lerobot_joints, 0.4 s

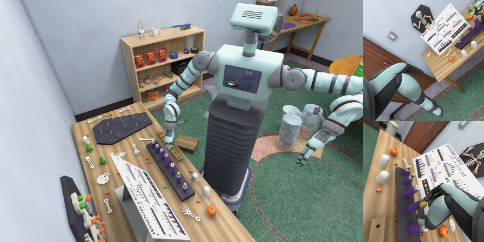R joints 15 37 -17 117 57 -92 47, 446 -230 144, -1 -1 -100, 97 25 -1, 3, tips 15 26 90, 15 48 92, 5 37 56. L joints 24 98 -11 118 115 -68 29, 420 350 372, 0 0 -100, -91 42 0, 81, tips 13 10 103, 18 -89 104, 3 -90 105. Torso joints 330. Base. Camera 1057 179 957, -67 -37 -65, -47 88 -2
{"right_j1.pos": 15.2, "right_j2.pos": 37.0, "right_j3.pos": -17.1, "right_j4.pos": 116.6, "right_j5.pos": 57.0, "right_j6.pos": -92.1, "right_j7.pos": 47.4, "right_grip.pos": 4, "right_thumb_x.pos": 14.5, "right_thumb_y.pos": 26.2, "right_thumb_z.pos": 90.1, "right_index_x.pos": 15.5, "right_index_y.pos": 47.6, "right_index_z.pos": 91.6, "right_middle_x.pos": 5.4, "right_middle_y.pos": 36.6, "right_middle_z.pos": 56.4, "left_j1.pos": 24.5, "left_j2.pos": 98.0, "left_j3.pos": -11.0, "left_j4.pos": 117.8, "left_j5.pos": 115.1, "left_j6.pos": -68.4, "left_j7.pos": 28.6, "left_grip.pos": 100, "left_thumb_x.pos": 12.7, "left_thumb_y.pos": 10.3, "left_thumb_z.pos": 103.3, "left_index_x.pos": 17.8, "left_index_y.pos": -89.0, "left_index_z.pos": 104.3, "left_middle_x.pos": 3.4, "left_middle_y.pos": -89.5, "left_middle_z.pos": 105.2, "t1.pos": 330.0, "forward.pos": 0.0, "left.pos": 0.0, "turn_left.pos": 0.0}

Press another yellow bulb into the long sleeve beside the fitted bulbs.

{"right_j1.pos": 27.1, "right_j2.pos": 29.4, "right_j3.pos": -21.0, "right_j4.pos": 102.1, "right_j5.pos": 53.2, "right_j6.pos": -90.7, "right_j7.pos": 45.7, "right_grip.pos": 0, "right_thumb_x.pos": 14.6, "right_thumb_y.pos": 28.1, "right_thumb_z.pos": 89.2, "right_index_x.pos": 15.9, "right_index_y.pos": 45.2, "right_index_z.pos": 90.3, "right_middle_x.pos": 5.4, "right_middle_y.pos": 36.7, "right_middle_z.pos": 56.9, "left_j1.pos": 24.2, "left_j2.pos": 98.3, "left_j3.pos": -10.8, "left_j4.pos": 117.9, "left_j5.pos": 115.2, "left_j6.pos": -68.1, "left_j7.pos": 28.6, "left_grip.pos": 100, "left_thumb_x.pos": 12.7, "left_thumb_y.pos": 10.3, "left_thumb_z.pos": 103.3, "left_index_x.pos": 17.8, "left_index_y.pos": -89.0, "left_index_z.pos": 104.3, "left_middle_x.pos": 3.4, "left_middle_y.pos": -89.5, "left_middle_z.pos": 105.2, "t1.pos": 329.8, "forward.pos": 0.0, "left.pos": -0.1, "turn_left.pos": 0.0}
